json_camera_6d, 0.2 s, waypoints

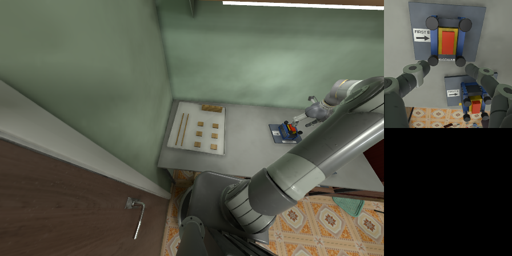R 690 -21 803, 4 53 85, 100 0 -5, 58, tips 0 -42 176, 30 125 157, 0 39 178, -30 124 157. Base. Camera 834, 0 -53 -85
{"arm": {"position": [0.690, -0.021, 0.803], "rotation": [0.026, -0.849, 0.527, 0.999, 0.001, -0.048], "gripper": 0.058, "thumb": [0.000, -0.042, 0.176], "index": [0.030, 0.125, 0.157], "middle": [0.000, 0.039, 0.178], "ring": [-0.030, 0.124, 0.157]}, "base": [0.000, 0.000, 0.000]}

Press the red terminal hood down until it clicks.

{"arm": {"position": [0.686, -0.007, 0.752], "rotation": [0.027, -0.849, 0.528, 0.999, 0.004, -0.044], "gripper": 0.059, "thumb": [0.000, -0.042, 0.176], "index": [0.030, 0.125, 0.156], "middle": [0.000, 0.040, 0.179], "ring": [-0.030, 0.125, 0.156]}, "base": [0.000, 0.000, 0.000]}
